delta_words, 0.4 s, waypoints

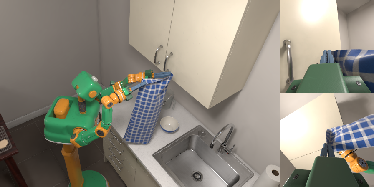R 81 929 1039, 81 -8 58, -22 87 43, 3. L 228 933 1139, 93 -35 -14, -15 1 -99, 2. Camera 1597, 5 69 72, 100 -7 0

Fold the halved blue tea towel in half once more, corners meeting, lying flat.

R right 0 tipaway 0 close 3 L right 0 close 2
